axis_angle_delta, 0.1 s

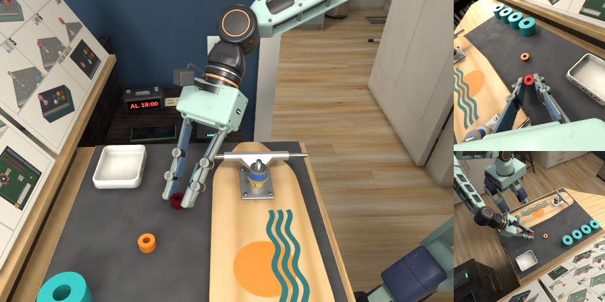R 541 -258 43, 52 48 -71, 68 -73 0, 23. Base. Camera 603 149 466, -25 -73 -64, -95 32 0

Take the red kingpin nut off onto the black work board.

position: 0.0 0.0 -0.3; gripper: 1.9
